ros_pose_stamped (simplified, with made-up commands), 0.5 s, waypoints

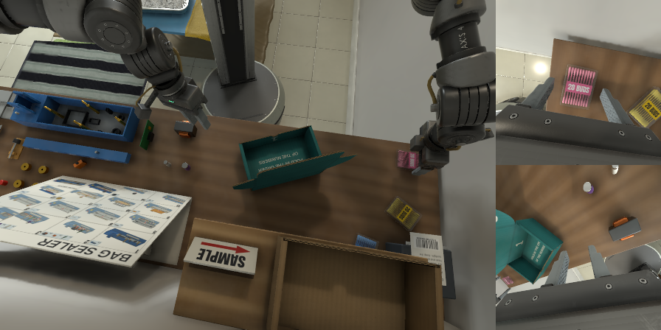R 492 -184 917, 25 18 -95, -63 -72 -30, 36. L 708 403 817, 12 23 -97, 90 -44 0, 84. Base. Camera 781 -104 1456, -26 3 -97, 23 97 -3
right_pose: {position: {x: 0.4923, y: -0.1837, z: 0.9169}, orientation: {x: -0.923, y: 0.351, z: -0.086, w: 0.131}}
right_gripper: {position: 0.0364}
left_pose: {position: {x: 0.7080, y: 0.4033, z: 0.8168}, orientation: {x: -0.841, y: -0.524, z: -0.112, w: 0.069}}
left_gripper: {position: 0.0836}
base: {forward: 0.0000, left: 0.0000, turn_left: 0.000}

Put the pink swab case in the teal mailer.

right_pose: {position: {x: 0.4925, y: -0.1834, z: 0.9163}, orientation: {x: -0.923, y: 0.351, z: -0.086, w: 0.131}}
left_pose: {position: {x: 0.7113, y: 0.4080, z: 0.7968}, orientation: {x: -0.841, y: -0.525, z: -0.110, w: 0.069}}
left_gripper: {position: 0.0748}
